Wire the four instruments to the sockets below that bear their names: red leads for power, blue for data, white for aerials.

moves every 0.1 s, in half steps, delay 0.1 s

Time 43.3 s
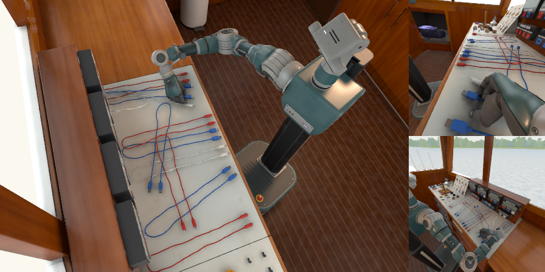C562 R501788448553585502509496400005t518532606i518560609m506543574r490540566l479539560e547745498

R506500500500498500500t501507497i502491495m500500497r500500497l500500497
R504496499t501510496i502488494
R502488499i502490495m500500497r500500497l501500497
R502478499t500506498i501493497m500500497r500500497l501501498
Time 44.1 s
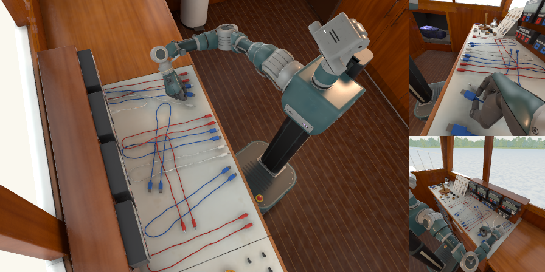C562 R501780446551586504509499400002t518533606i518557608m506544567r490540560l479540554e546740500

R484446452546522566500t500504499i501497499m500500497r500501497l500501498
R488462453545518580500t500504499i501497499l500501498e520506510
R491474458536510588500t499501502i500499503m500500509r500500508l500499507
R491482463529502593500t499502502i499499502
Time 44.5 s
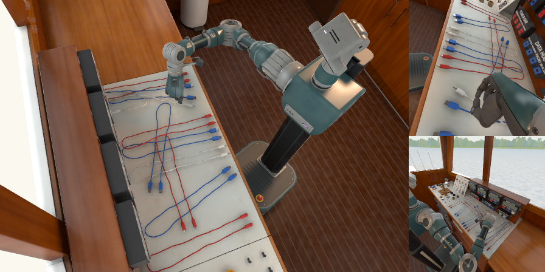C562 R496772438508596528488528405000t518538604i520552605m507544564r490541557l479541552e549737503

R493486465523490593500t499502502
R495492472518484579500t500504500i500499500
R498496485508488546500t501500500
Rt501504498i501495498m500500499r500500499l500500499
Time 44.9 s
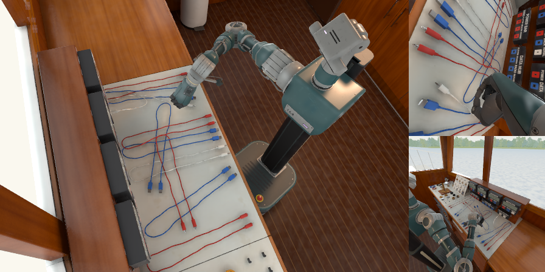C562 R492769432452579539476531408000t517540607i519552608m507543574r490540566l479539560e556741505

Rt500502499i500497499m500500497r500500497l501500497
R501500498500500500500t500504498i500496498m500500498r500500498l501500498
R508488494t500502498i500499498m500500498r500500498
R518472486t500496499i499506499m500500501r500500501l500500501
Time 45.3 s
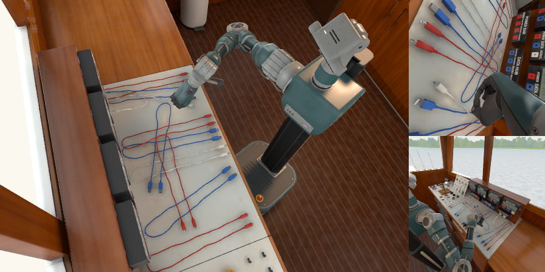C562 R492769432450578538476530408000t517540606i519551608m507543572r490540564l479539557e558742505

R516442488t500490501i498513500m499500502r500500502l500500502
R505412495t500489501i498513501
R495416503m500500502
R490448508
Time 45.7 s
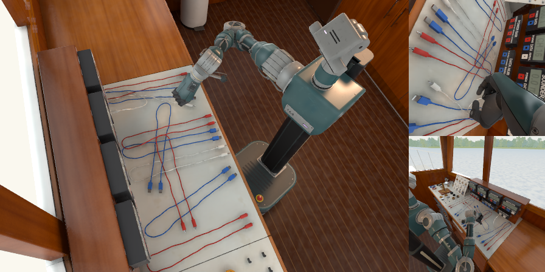C562 R494755430450578538476530408008t517531607i518563608m506543573r490540566l479539559e553739504

R490480508m500500501
hold
hold
hold
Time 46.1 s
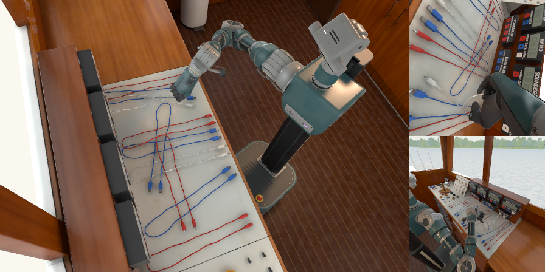C562 R492751432450578538476530408011t517529607i517565608m506543574r490540566l479539559e550738503

hold
hold
hold
R501500498
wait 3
R508506508495500495500
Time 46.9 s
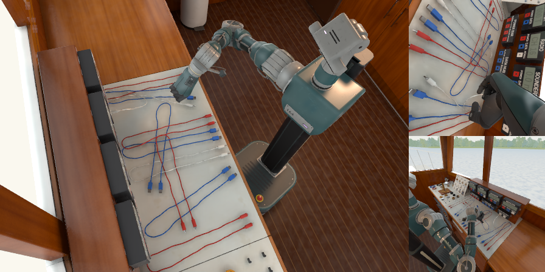C562 R492752431450578538476530408011t517529607i517565608m506543574r490540566l479539559e550737503

R516516519492502485500
R517526527479502461500
R513530530467504439500
R505536528459506421500
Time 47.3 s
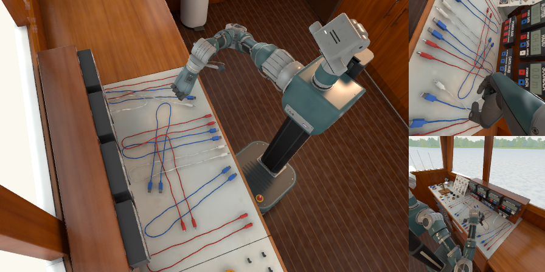C562 R495756435466589530480525405011t517529607i517565608m506543574r490540566l479539559e554742503

R502542523457506414500
R501550519457506414500e483498493
R500558515460506419500
R501562513468504433500
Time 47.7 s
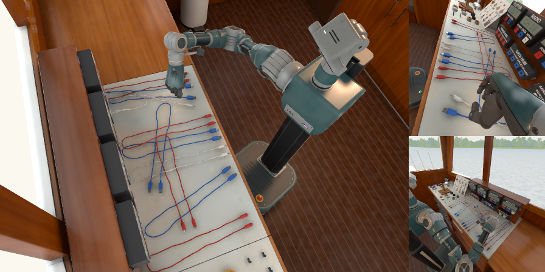C562 R497765439525597502485505401011t517529607i517565608m506543574r490540566l479539559e553744502

R500558508479502453500
R503548503490502477500
R504534501496502493500
R504518499
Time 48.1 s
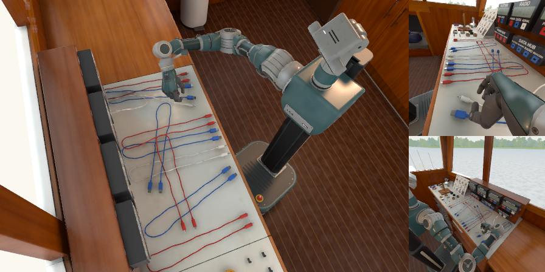C562 R498776440552585489484497401011t517529607i517565608m506543574r490540566l479539559e550745500

R502506501
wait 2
R502500499
hold
R505500495504500499500
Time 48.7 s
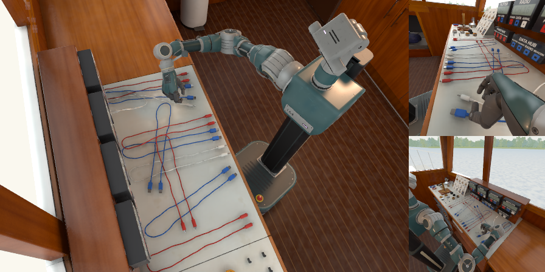C562 R498778440552585488483496401011t517529607i517565608m506543574r490540566l479539559e551746499

R523502483519498497500
R541508472535498495500
R538522475535498495500e487468509
R522534487526498497500
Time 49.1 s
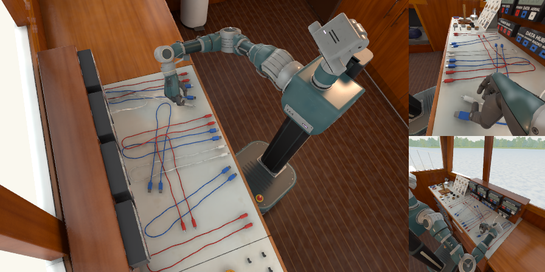C562 R502779438554584499484509402011t517529607i517565608m506543574r490540566l479539559e550744500

R509536498513500497500
R504530501
R502522501
R502516499
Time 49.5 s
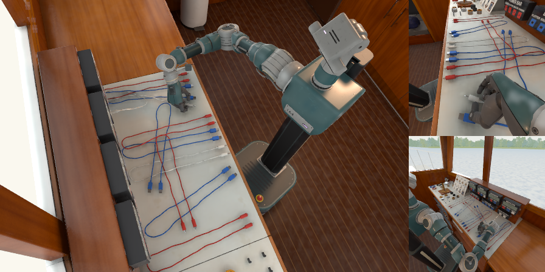C562 R505785437555583510485521403011t517529607i517565608m506543574r490540566l479539559e548741501

R501510490496500501500
R501504482491500502500
R500504477484500504500i500501500
R500506477478500504500r499500501
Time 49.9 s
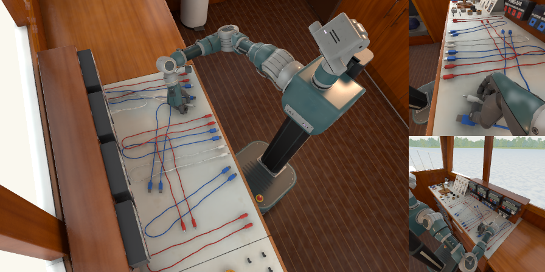C562 R504788435555583507485518403011t517528607i518565608m506543574r491540566l479539559e548742500

R499508481472500505500
R500506485470500504500
R501488490479500503500
R503472497
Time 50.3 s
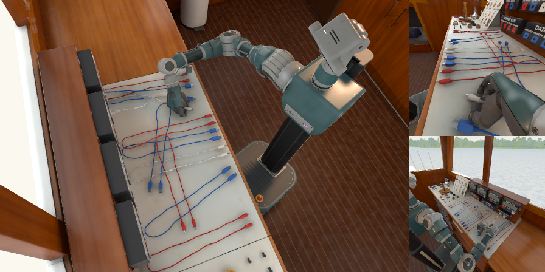C562 R504789431552585492485500401011t518528606i518565607m506543574r490540566l479539559e551749498

R503462513498496499500
R506466533500492500500
R507478560500486500500
R508492577500482500500
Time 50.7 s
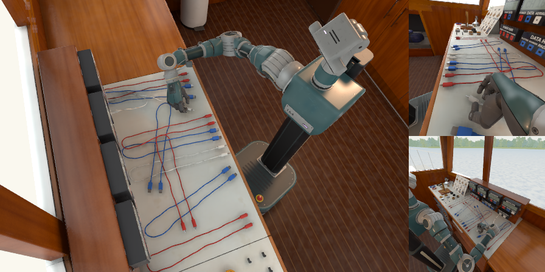C562 R504783433552585490487497401011t517529607i518566608m506543574r490540566l479539560e552748499

R507510566500484500500
R506522541502488501500
R506526518e498496501
R503526505e496496501
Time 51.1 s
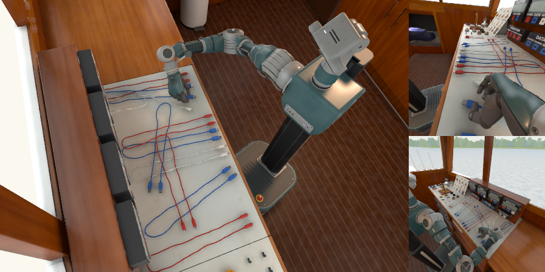C562 R505784446553585496498496400011t517529607i518566608m506543574r490540566l479539560e554747501

R502522499
R502518499500500500500
hold
hold
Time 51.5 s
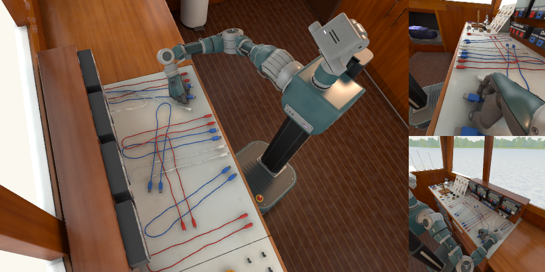C562 R505788447553585497499497400011t518529606i518566608m506543574r490540566l479539560e554747501

hold
R502502499500494500500t499505500i500495500
R503502497500490500500
R501504496500492500500
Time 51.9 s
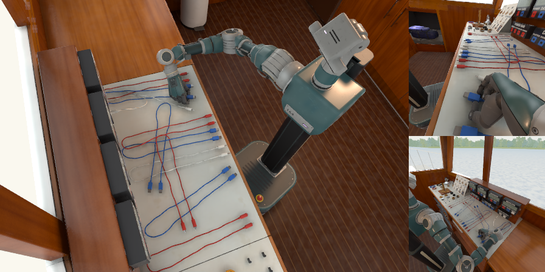C562 R505789447553585498501497400008t518530606i518564608m506543574r490540566l479539560e553746500

R503502497500496500500i500495500
R502502499t499497501i500497500
R502502499500498500500t499501499i501496498m500500499r500500499
R502500499t500507497i502492496m500500497r500500497l500500497
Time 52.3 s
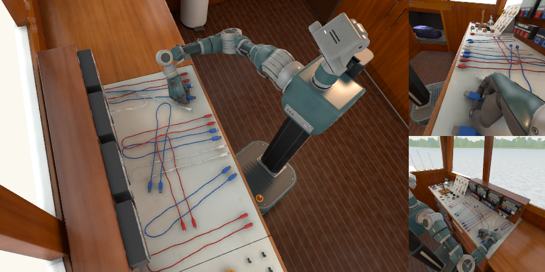C562 R505789447553585500504497400005t518532606i518560608m506543574r490540566l479539560e552746500

R502496499t500510496i502489494
R502488499t500510496m500500497r500500497l501500497
R501478498t500507497i501492496m500500497r500500497l501501497
R491464494t500504499i501495498m500500497
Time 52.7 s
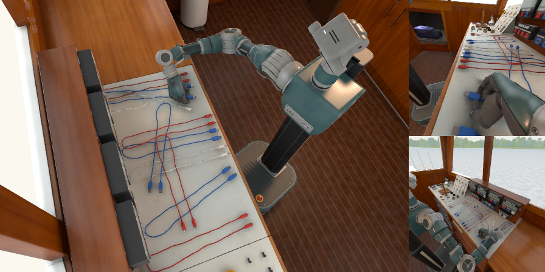C562 R505787447553585500505497400004t518533606i518560608m506543571r490540563l479539556e552746500

R481450487501500502500t500504498m500500497r500500497l500500498
R463430469511506513500m500500497r500501497l500500498
R448416453523514529500m500500497l500500498
R450420445534520551500i501494497m500500497r500501497l500501498
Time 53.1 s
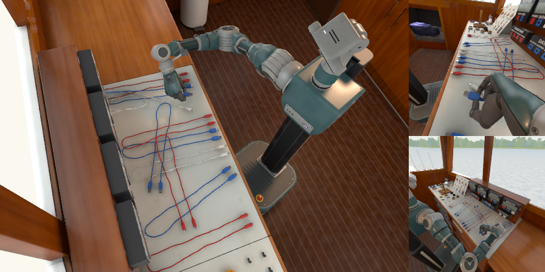C562 R499776443548588503502503400004t518533606i518560608m506543567r490540559l479540554e548742500

R461438446539520571500m500500497l500501498
R472458451537514585500t500506497i501493496m500501498r500501498
R478470457531506591500t500507497i501492496l500501499
R481478462522496595500t500508496i502491495m500501499r500501499
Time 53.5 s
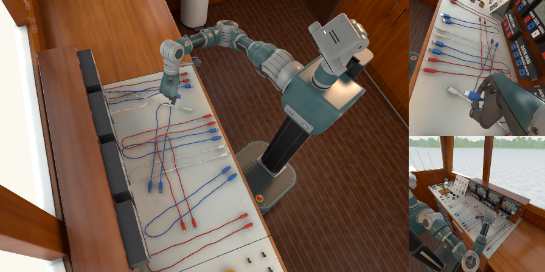C562 R489765433501597525483524405004t518533606i518560608m506544564r490541557l478541551e544736501

R485484465515486597500t500509496i502490495m500501499r500502499e550532513
R486490467511476596500t501510495i503489494
R489494472510468594500
R487498478507460589500
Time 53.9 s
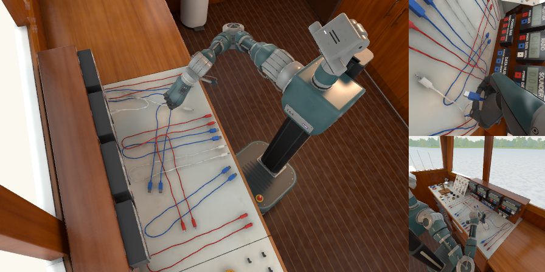C562 R483762426438573529478519404004t518533606i520560608m506545563r490543556l478542551e553741503

R487502480506452586500i500489493
R486504484507446581500
R483508485509444575500
R478510488511440569500
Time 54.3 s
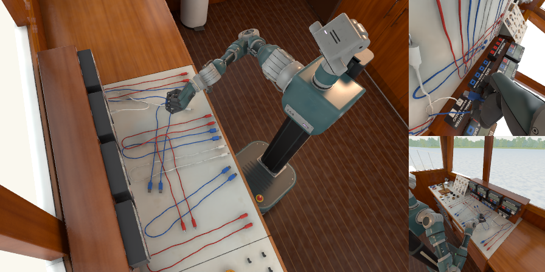C562 R479760420403524502502516401004t518533606i519560608m506545563r490543556l478542551e574750505

R477508486513434568500
R475504485516428564500t501508496i501491495
R474504481521426561500t500504498i500494497e401428500
R472502480528424557500e406466481
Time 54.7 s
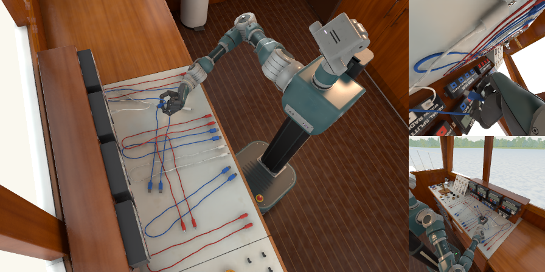C562 R474760416412481457535534413004t519533606i519560608m506545563r490543556l478542551e568735511

R473502478533424554500e407488467
R472502480542426551500e395466459
R470500480549430550500t500506497i501493496e379428449
R469496477555434550500t501507496i502492495
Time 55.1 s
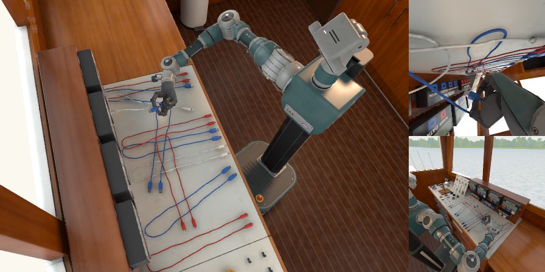C562 R469760411457472414552570451004t519533606i518560608m506545563r490543556l478542551e548728505

R469492475559440549500t500509496i502490495
R472492474566446549500t500510495i502489494
R475492470570452548500t500511495i502488494
R477492469573460551500
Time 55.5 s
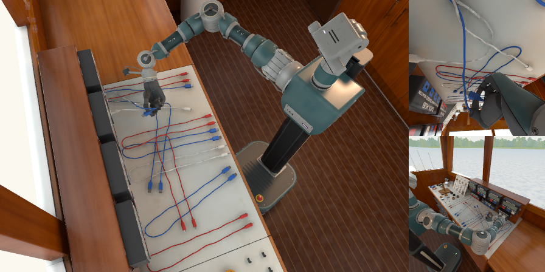C562 R464760405502507400531595507004t519533606i518560608m506545563r490543556l478542551e526707492

R478492467575466553500
R480494466576474556500e469394415
R481498464580484557500e474392398
R481502462579492561500
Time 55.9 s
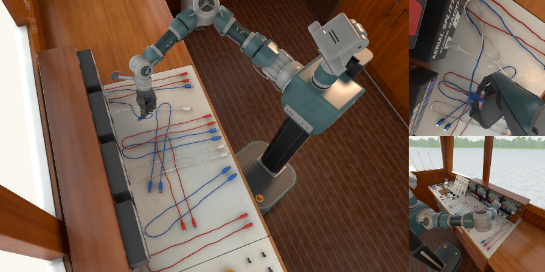C562 R459761400510560420489580559004t518533606i519559609m506545563r490543556l478542551e517685477

R482508460576498564500e485400341
R482516460572504565500e481448340
R480526459565508565500e471506347
R475534462549508557500e466546379
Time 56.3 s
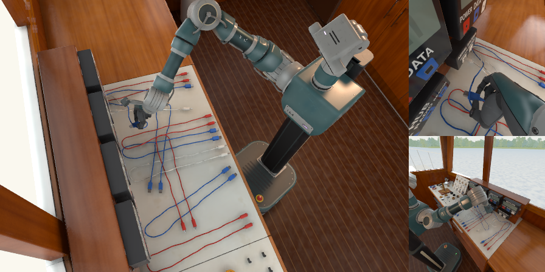C562 R453765394476589462464528589004t518533606i519559609m506545563r490543556l478542551e514667447

R470540467532506542500e467568415
R475534479517506523500t500510495i501489494e473564453
R482526489t500508496i501491495e482548481
R491516495t500505498i500493497e488534499
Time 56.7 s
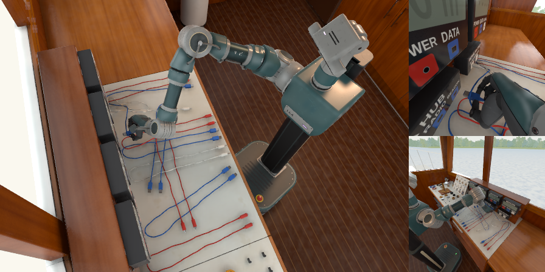C562 R446772388452586482465500594004t518533606i519559609m506545563r490543556l478542551e508677428

Re492522508
R502502501
hold
hold
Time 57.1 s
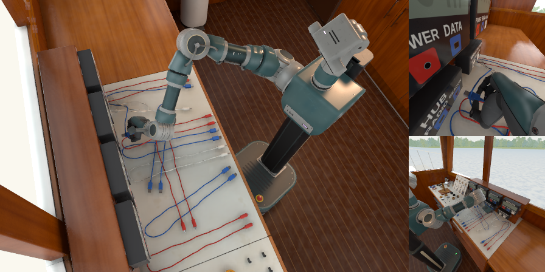C562 R445774388452586482465500594004t518533607i518559609m506545563r490543556l478542551e506681429

hold
hold
hold
R504496501
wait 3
R496494491503498503500
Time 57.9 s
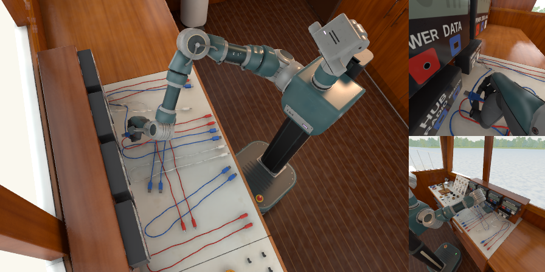C562 R445774388452586482465500594004t518533607i518559609m506545563r490543556l478542551e506681429

R490492483505494503500
R488494484
R490498491
R492498498
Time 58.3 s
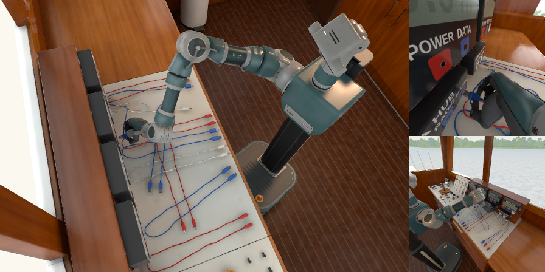C562 R443773385452586483462497593004t518533607i518559609m506545563r490543556l478542551e506681426

R495498497
R497498497
R497498497
hold
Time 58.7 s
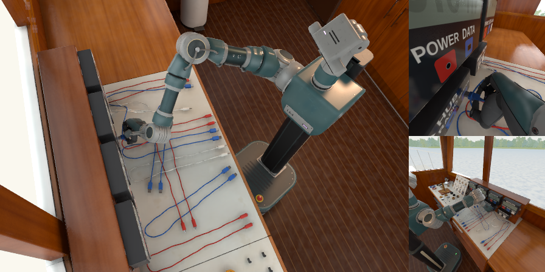C562 R441773385452586483462497593004t518533607i518559609m506545563r490543556l478542551e506682425

Rt500506497
Rt501507497i502491496
Rt501509496i502490495
Rt501510496i502489494
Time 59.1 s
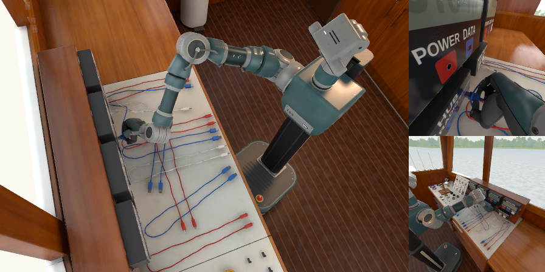C562 R441773385452586483462497593004t518533606i518559609m506545563r490543556l478542551e506682425

Rt501511495i502488493
Rt501512494
Ri503487493
hold
Rt502514493i503486491
R499496496t503523486i502478483m500500502r500499501l501500501
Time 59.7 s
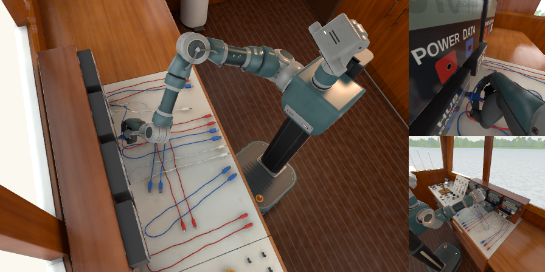C562 R441773385452586483462497593004t517533606i521559609m506545563r490543556l478542551e506682425

R498494491t505532476i505470473m500500501
R496494491499502502500t506533474i508470472
R492494490499504504500i508469472m500500499r499501499l500500499
R490494491499504502500i508467471
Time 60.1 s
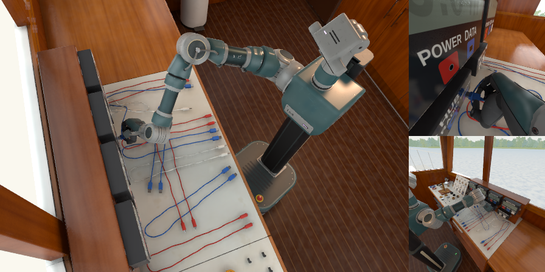C562 R440772384451586483463497593003t517535606i518561609m506545564r490542557l479542552e506682424

R489496493499504502500t507528477i509465470
R495496497
hold
hold
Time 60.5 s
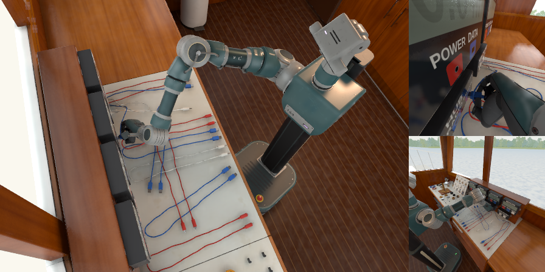C562 R439772384450585484466497594001t515539604i517565610m506545563r489543556l478542551e506683423

hold
Re501504504
R495494497e502508507
R495494497498498499500e504512509
Re503514511
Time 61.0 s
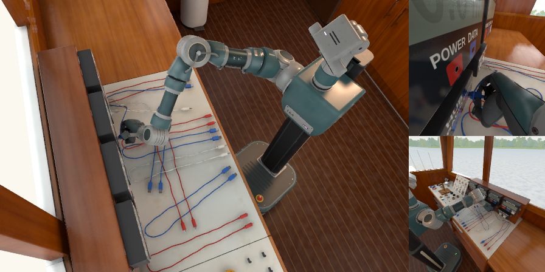C562 R439772384450585484466497594001t515539604i517565610m506545563r489543556l478542551e506684423

Rt507526480e503516511
R495496497e504516509
Re504516507
hold
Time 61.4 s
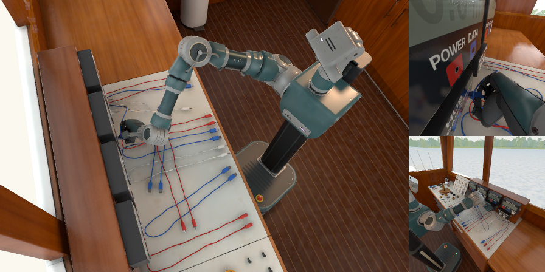C562 R439772384450585484465498594001t515539604i517566610m506545563r489543556l478542551e507686425

hold
hold
hold
Rt507526479i509465471
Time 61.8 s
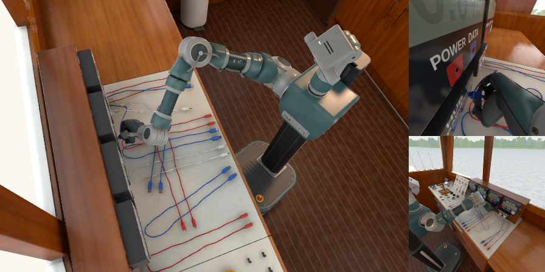C562 R439772384450585484465498594001t515540604i517566610m506545563r489543556l478542551e508687426

Rt506522483i508466474m500500501r500500501l500500501e498508506
R496496499t505510495i505478487m500499505r500498504
R498496499t503494502i501494496m500501507r500498508l501498505e494514513
Rt502489504i500500498m500499509r500498508l501498507e494514515
R505500503501500496500t502489503m500499507
